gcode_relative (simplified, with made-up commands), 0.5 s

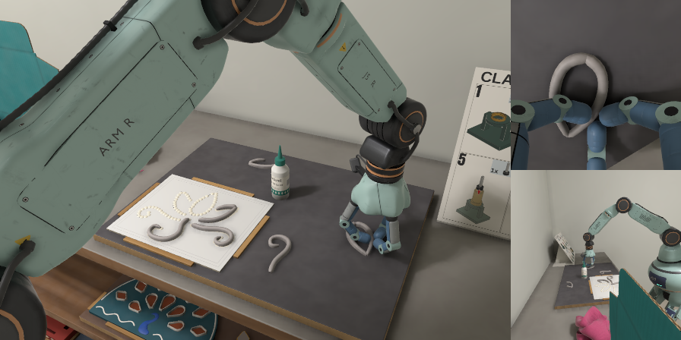R 420 -359 18, 0 1 -100, 1 -100 -1, 8, tips 0 -13 132, 9 7 132, -9 6 132. Base. Camera -212 -310 575, 81 21 -54, 23 -97 -4

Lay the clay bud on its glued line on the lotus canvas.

G91 G1 X0.4 Y2.7 Z13.5 A-0.1 B0.2 C0.7 S3.9
M100 (index) 1.4 -0.5 1.4
M100 (middle) -0.2 -1.0 0.1
